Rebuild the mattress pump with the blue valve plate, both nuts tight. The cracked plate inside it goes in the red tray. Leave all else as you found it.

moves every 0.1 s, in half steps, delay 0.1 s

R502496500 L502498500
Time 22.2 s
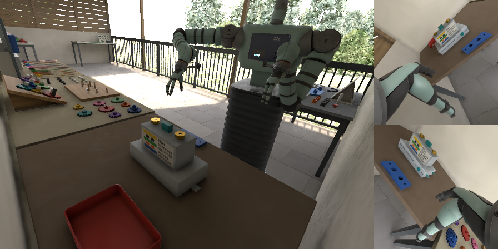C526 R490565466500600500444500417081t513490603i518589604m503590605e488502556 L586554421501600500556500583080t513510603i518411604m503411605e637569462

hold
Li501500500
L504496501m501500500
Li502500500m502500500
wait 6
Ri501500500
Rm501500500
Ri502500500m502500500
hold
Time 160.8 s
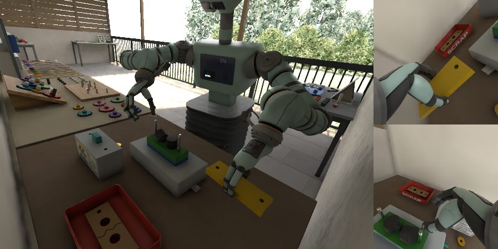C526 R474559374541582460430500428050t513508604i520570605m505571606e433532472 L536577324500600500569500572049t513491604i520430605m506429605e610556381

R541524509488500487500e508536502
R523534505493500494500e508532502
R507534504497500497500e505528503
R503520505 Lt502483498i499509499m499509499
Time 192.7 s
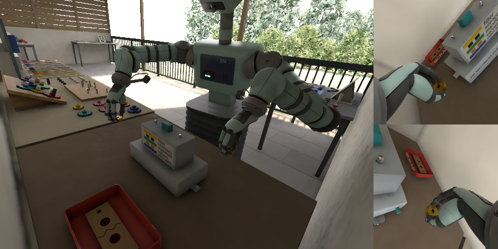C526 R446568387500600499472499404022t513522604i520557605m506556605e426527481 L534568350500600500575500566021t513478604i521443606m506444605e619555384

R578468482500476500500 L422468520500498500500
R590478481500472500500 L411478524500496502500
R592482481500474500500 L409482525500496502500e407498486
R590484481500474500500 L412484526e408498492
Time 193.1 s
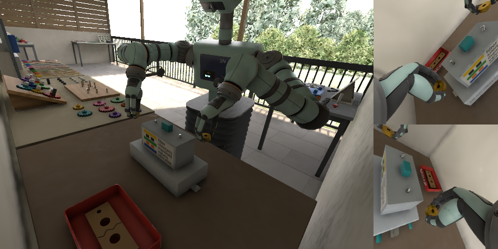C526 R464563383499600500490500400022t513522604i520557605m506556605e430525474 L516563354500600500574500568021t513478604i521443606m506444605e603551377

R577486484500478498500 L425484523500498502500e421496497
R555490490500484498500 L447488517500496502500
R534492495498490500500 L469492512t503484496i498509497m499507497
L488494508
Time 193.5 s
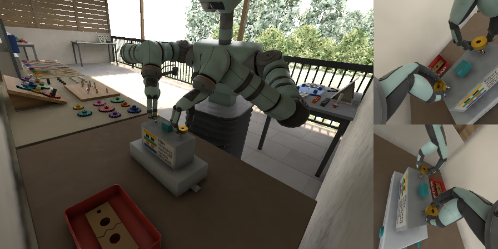C526 R478561379500600500505500400022t513522604i520557605m506556605e437524465 L502561358500600500572500569021t513478604i521443606m506444605e587549376

R503496503500498500500 L497496503
hold
hold
L502496502
hold
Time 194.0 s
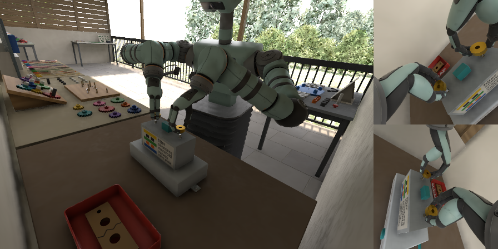C526 R479561379500600500507500400022t513522604i520557605m506556605e437524465 L501560358500600500572500569021t514478604i520443605m505444605e585549376

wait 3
L502498502t500484496
hold
L502496502
hold
hold
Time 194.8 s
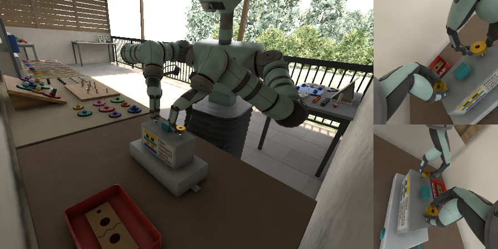C526 R479561379500600500507500400022t513522604i520557605m506556605e437524465 L501561358500600500572500569021t513478605i520443605m505444605e585549376

R499500504496500499500 L502500502500500502500
R497502505494500499500 L503504503499500504500
R497508505 L503508505
R499512504 L501510504
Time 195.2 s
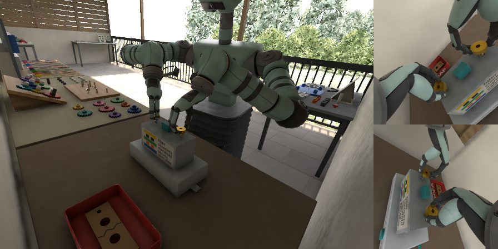C526 R479561379500600498507498400022t513522604i520557605m506556605e436525466 L501561358498600500572501569021t513478605i520443605m505444605e586550376

hold
R502502502
hold
hold
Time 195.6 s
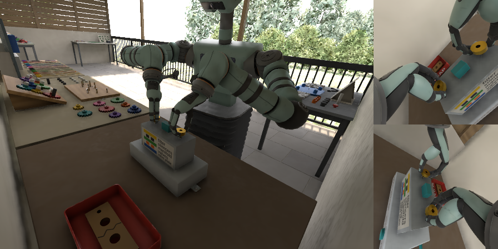C526 R479563379500600497507497400022t513522604i520557605m506556605e436526466 L501563358498600500572502569021t513478605i520443605m505444605e586551377

L502496502
hold
Rt501519494i499489497m499491497 Lt501479493i499511497m500508497
R501500504t503532486i498482494m499484493 L502500502t503466484i498518493m500515493
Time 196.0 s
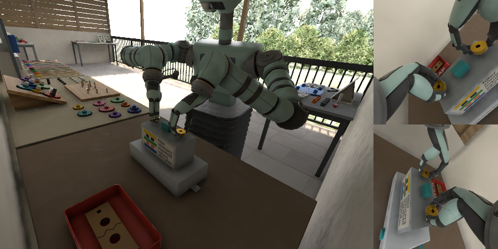C526 R479563379500600498507498400022t513522604i520557605m506556605e436526466 L501563358498600500572502569021t513478605i520443605m505444605e587552377

R501504504t503530487i498484495m499485494 L502502502t503468486i498517494m500514494
Rt501510497i499495498m500495498 Lt501489497i499506498m500505498
Rt501498500i499501500m500501500 L502498502t501502500i499499500m499500500
Rt501497500i499501500m501502500 Lt501503500i499498500m499499500
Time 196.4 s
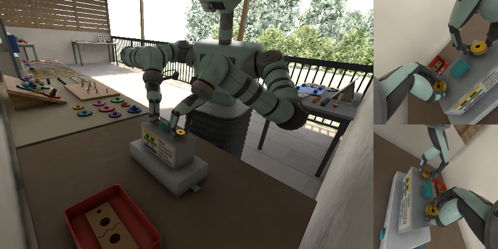C526 R479564380500600498507498400021t512524604i520557605m505556605e436527466 L501564358498600500572501569020t512477604i521443605m506444605e587552377

Rt500498500i500501500 Lt500503500i499498500m499498500
hold
Rt500497500i500502500m500502500 Lt500503500i500498500m500498500
Rt500496500i500503500m500503500 Lt500504500i500496500m501497500
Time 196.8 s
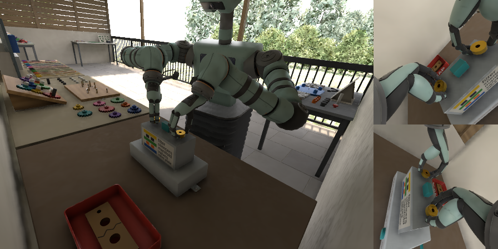C526 R479564380500600498507498400026t513521604i520560605m506559605e436527466 L501564358498600500572502569027t513480604i520440605m504442605e587552377

Rt500497500 Li500497500m501497500
Rt500498500i500501500 Li500499500
Rt500496500i500502500m500503500 Lt500503500i500499500m500497500
Ri500502500m500503500 Lt500503500i500498500m500496500
Ri500502500
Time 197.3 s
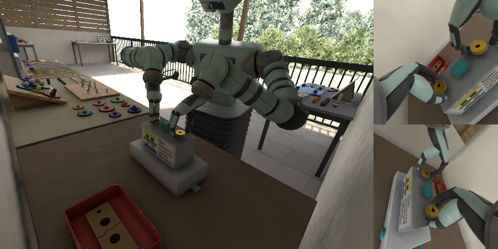C526 R479564380500600498507498400033t513517604i520563605m506562605e436527466 L502564358498600500572502569034t512484604i520437605m505438605e587552377

hold
Rt500497501i500502500m499502500 Lt500502500i500498500m500498500
Rt500496501i500504500m499504500 Lt500503500i500497500m500497500
Rm500503500 Lt500503500i500497500
Ri500502500
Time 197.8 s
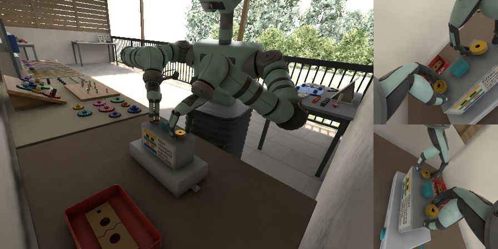C526 R479564380500600498507498400041t512512605i520566605m505566605e436527466 L501564358498600500572502569041t512487604i520434605m505434605e587552377

R500496500 L498496502
R503498488502500500500 L489498494500500498500
R505500477504500501500 L481500486499500496500
R513500480 L490500481
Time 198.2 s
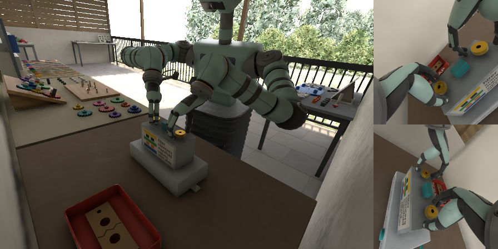C526 R479564378500600498507498400045t512510605i520568605m506568605e437527465 L500564357499600500572501569044t512489604i520432605m505432605e585552377

R517498487 L500498480
R518496485500500500500 L501496478
R513498478t502506500 L493496478t500494500
R506498475 L483498482t500492500
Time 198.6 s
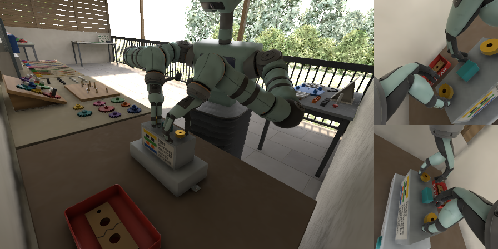C526 R482564375500600500507500400051t511504605i520568605m506568605e441527461 L499564353500600500572500569051t513495604i520432605m505432605e583551377

R495498474t500511499 L476498489t502490500
R484498480t497513499 L474498498t504488500
R473498490t495511499 L473496511t507489500
R471498502t492507499 L477496522t509491500
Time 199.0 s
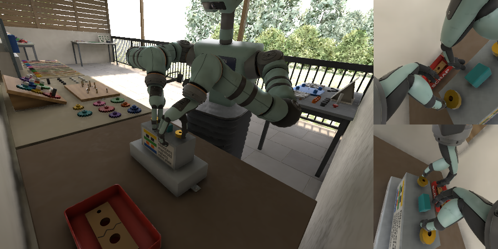C526 R482565369500600500506500400045t519510604i520568605m506568605e444527457 L496565349500600500572500569046t507491604i520432605m505432605e580550377

R473498512t492501500 L485498530t510497501
R481498522t492497500 L499498533t509502501
R488498528t494493501 L510496529t507507501
R499498531t496490501 L520498523t504510501
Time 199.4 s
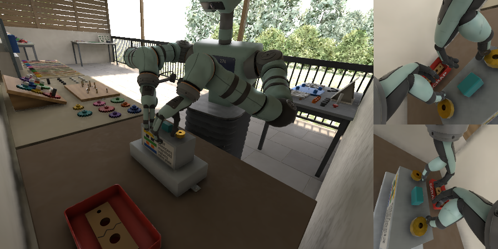C526 R477565370500600500506500400034t512521603i520568605m506568605e442527460 L492565353500600500572500569033t514478603i520432605m505432605e578550377

R508498530t500488501 L525498516t501512501
R515498524t502489501 L527498506t497513501
R521498515t505491501 L527498498t494512501
R523498505t506494501 L521498486t493509500
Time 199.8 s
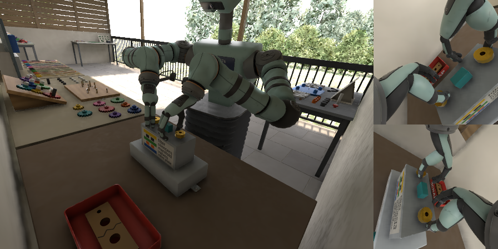C526 R477565375500600500507500400044t507511604i520568605m506568605e439527463 L496565357500600499572501569041t521486604i520432605m505432605e581551377

R524496495t505497500 L513498478t492505500
R518498485t503501500 L501498478t493501500
R511498480t501504500 L492498480t494497500
R503498478t501508500 L485498486t497495500
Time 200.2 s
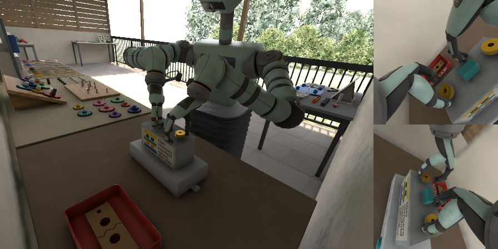C526 R482565374500600500507500400052t512503604i520568605m506568605e441527461 L499565352500600500572500569052t513497604i520432605m505432605e584551377

R494498478t500511500 L479496491t499493500
R484498480t497513500 L476496497t502491500
R474498486t494513500 L474498507t505489500
R470498498t491510500 L477498520t508489500
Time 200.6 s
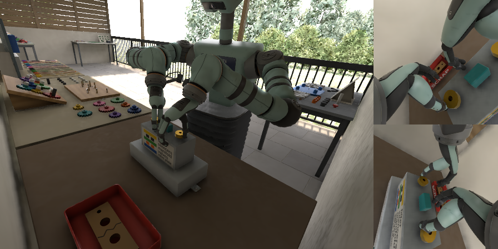C526 R483565369500600500506500400049t520507604i520568605m506568605e444527458 L496565350500600500572500569051t505496604i520432605m505432605e580550377

R469498512t489504500 L483496529t511492501
R476498524t491499500e482496517 L495496534t514496501
R485498530t493495500 L507498534t515504502
R499496533t496491500 L518498531t512510502
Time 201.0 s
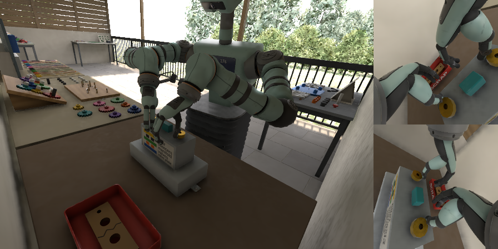C526 R477565370500600500506500400034t512521604i520568605m506568605e442526460 L493565352500600500573500569032t508477602i520432605m505432605e578550377

R508496530t499489500 L526498520t507514502
R516496522t502489500 L529498506t501514501
R522498513t504491501 L526498493t498512501
R522498503t505495501 L518500485t496508500
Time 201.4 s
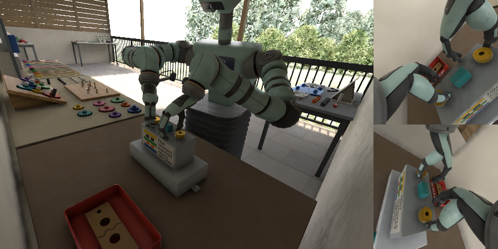C526 R478565375500600499507499400044t507512604i520568605m506568605e439526463 L497565357500600499572501569042t521487604i520432605m505432605e582551377

R522498494t506498501 L510500482
R518498485 L500498480t494501500e491504502
R511496480t504503500 L492496480t493497500
R503498476t503507500 L483496482t493493500
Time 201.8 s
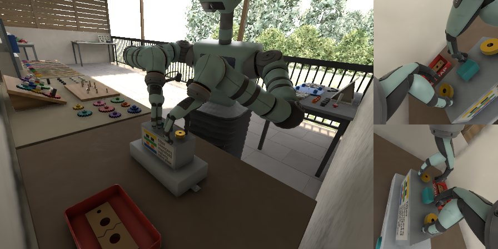C526 R482565374500600500507500400053t511503604i520568605m506568605e441526461 L499565353500600500572500569054t519499604i520432605m505432605e583551377

R495498476t502510500 L478496487t495489500
R486498481t499512500 L474498498t499487500
R476498487t495513500 L474498509t503487500
R469498499t492510500 L477496520t507488501
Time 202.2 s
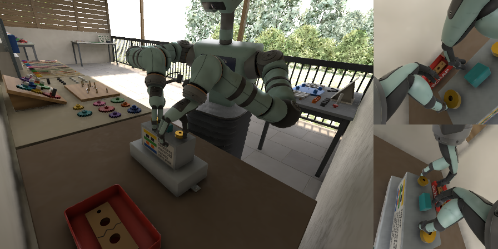C526 R483565369500600500506500400050t521506604i520568605m506568605e444526458 L496565350500600500572500569051t505496603i520432605m505432605e579551377

R469498512t491506500 L484496527t510491501
R475498521t489500500 L493496533t513496501
R483498529t490494500 L504498536t514503501
R497498532t492489501 L516498530t512510502
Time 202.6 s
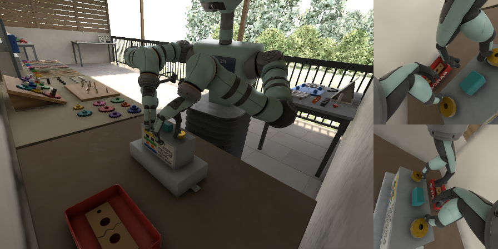C526 R477565369500600500506500400033t515523603i520568605m506568605e442526460 L493565352500600500573500569032t507476603i520432605m505432605e577551377

R508498530t496487501 L526500520t507515502
R515498524t500487501 L529498506500500500500t502516502
R521498515t503490500 L528498496t497514501
R524498503t505495500 L519498486t496511500
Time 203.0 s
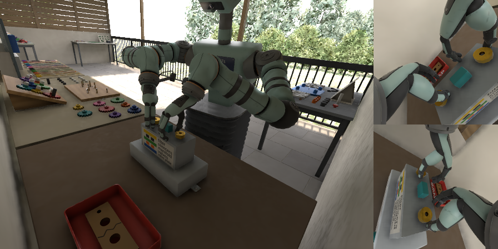C526 R477565375500600499506499400044t506512604i520568605m506568605e439526463 L496565357500600499572500569040t522485604i520432605m505432605e581552377

R522498494t505500500 L511498480t495506500
R515498487t505503501 L500498480t494502500
R511496480t504505501 L492498480t492498500
R505496477t504508501 L483498484t493494500
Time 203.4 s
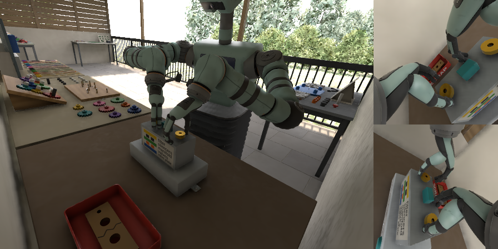C526 R482565374500600500507500400052t510503604i520568605m506568605e441526461 L499565353500600500572500569053t517498604i520432605m505432605e583551377

R495498476t502512500 L478498489t495490500
R484498478t499513500 L474498496t499488500
R476498487t495513500 L474498507t504487500
R471498500t492510499 L477496520t507487501
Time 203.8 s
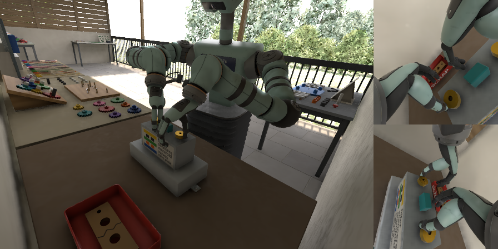C526 R482565369500600500506500400047t521508605i520568605m506568605e444526458 L496565350500600500572500569052t505497603i520432605m505432605e579551377

R471500512t490504499 L483496529t510490501
R477498522t491499500 L495496534t514495501
R483498529t492494500 L504498536t515502501
R495498532t495490501 L516498530t512509502
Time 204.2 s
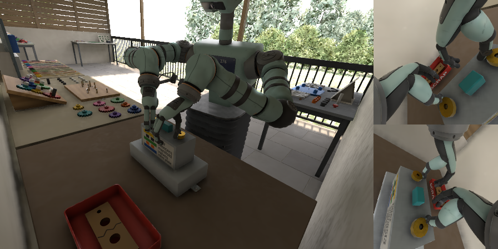C526 R477565370500600500506500400033t513522603i520568605m506568605e442527460 L493565352500600500573500569032t508477603i520432605m505432605e578550377

R508498530t498488501 L526498520t507513502
R518496522t501488501 L529498506t502514502
R521496517t504490501 L527498498t497513501
R514496521t505493501 L528498504t496511500
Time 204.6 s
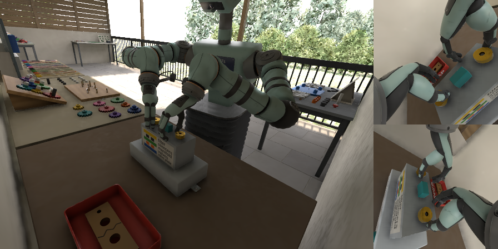C526 R477565375500600499506499400043t506512604i520568605m506568605e439527463 L496565357500600499572500569040t522484604i520432605m505432605e582552377

R503496525t505497500 L526496514t495507500
R498494518t503502500 L513496515t493500500
Rt502504500 Lt494496500
R499498504
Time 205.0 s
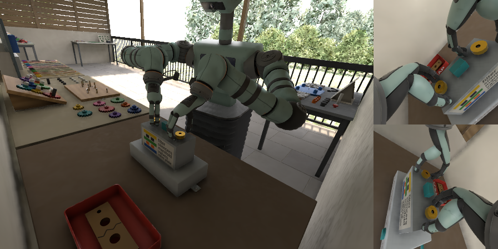C526 R479565379500600500507500400049t512507604i520568605m506568605e437526465 L501565358500600500572500569049t517494605i520432605m505432605e586552377

hold
L502496502
Rt500501500
R502496500 L500496500t500499500
R513498486 L496500483
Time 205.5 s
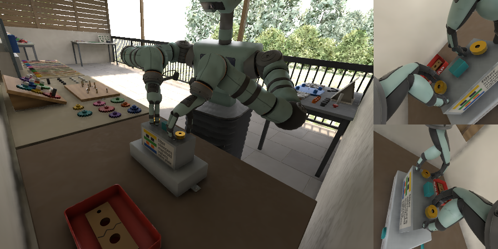C526 R479565379500600500507500400045t513510605i520568605m506568605e437526465 L501565358500600500572500569045t513490605i520432605m505432605e586552377

R524502473 L493502466
R523502470 L492500463
R516498473 L488498471
R504496472 L481496482
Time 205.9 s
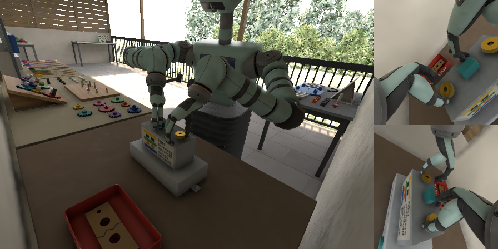C526 R483566375500600500507500400048t513508605i520568605m506568605e441527460 L500566352500600500572500569048t513493605i520432605m505432605e584551377

R491498474t499505500 L473496490t501495500
R480498479t497506500 L469498501t502494500
R472498488t495506500 L468498514
R467498501t492504499 L474498525t505495500e476508507
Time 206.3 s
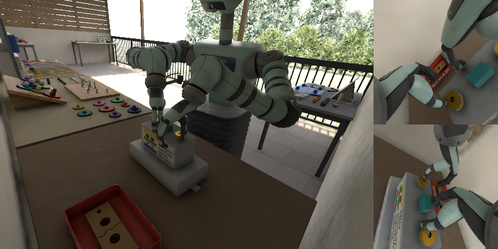C526 R483566368500600500506500400046t518510605i520568605m506568605e445527457 L495566349500600500572500569046t509491604i520432605m505432605e579550377

R466498513t492501499 L485498533t507498500e484510507
R474498525t492497499 L498498538t508502500
R485496533t494494500 L510496537t508507501
R499494534t498494500 L522498529t506511501
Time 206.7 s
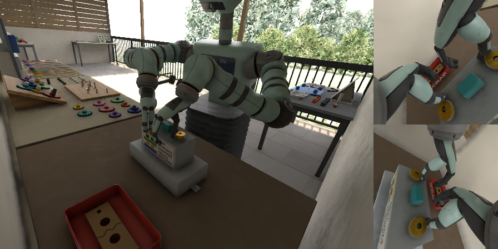C526 R476566369500600500506500400039t511516604i520568605m506568605e442527460 L492566353500600500573500569034t511479603i520432605m505432605e576551378

R510496531t502495501 L529498517t502511501
R518498522t504498501 L530498502t499509500
R524498513 L528498492t497503500
R528498504 L520498482t496499500
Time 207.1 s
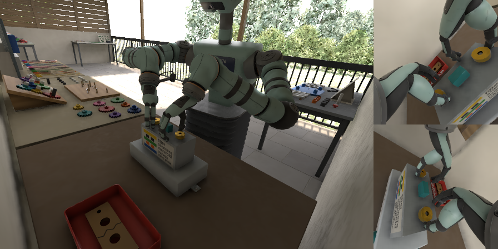C526 R477566376500600499506499400045t510510604i520568605m506568605e438527463 L497566357500600499572501569046t517491604i520432605m505432605e581553378

R528498496t503502500 L513498478t496498500
R524498485t503503500 L504496474t496496500
R515498477 L491496474t497495500
R504498472t502506500 L480498479
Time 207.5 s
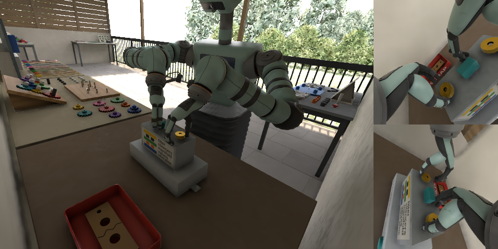C526 R483566375500600500507500400049t512506604i520568605m506568605e441527461 L500566352500600500572500569049t513494604i520432605m505432605e584552377

R494498472t500506500 L474498488t500495500
R482496480t498506500 L471496502t502495500
R473496490t496505500 L472496514t503497500
R467498501t494502499 L476496525
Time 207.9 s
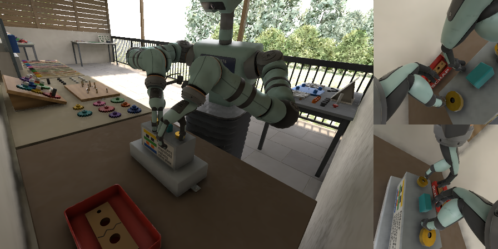C526 R482566368500600500506500400043t518512605i520568605m506568605e445527457 L495566349500600500572500569044t509489604i520432605m505432605e579551377

R467498511t493499499 L485496533t507501501
R473498523t492496500 L496498536t508505501
R483498533t492492500 L506498538t510509502
R496496536t496491501 L519498533t510514502
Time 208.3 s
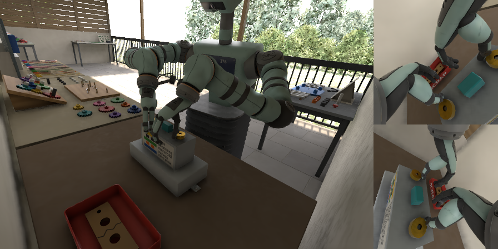C526 R476566369500600500506500400037t512518603i520568605m506568605e442527460 L492565353500600500573500569033t507478603i520432605m505432605e577551378

R509494535t500493500 L530498523t508518502
R519494525t503497500 L534498505t502516500
R523498517502498500500t503500500 L532498495500498500500t498505500
R515498518502486500500t503501500 L524496501500486500500t495498499
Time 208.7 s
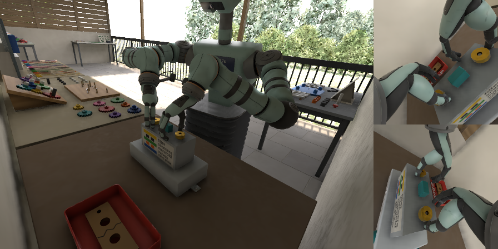C526 R477565376500600499506499400046t510510604i520568605m506568605e438527463 L497565357500600499572501569047t518492605i520432605m505432605e582553377

R503494523500476500500 L518494512500470500500
R498492518498474500500 L510494512502450498500t497496500
R498496510500476500500t500503500i500497500m500497500 L504496509502438500500t498497500i500503500m500502500e463492502
Rt500509500i500492500m500492500 L501498506500458500500t499492500i500508500m500508500
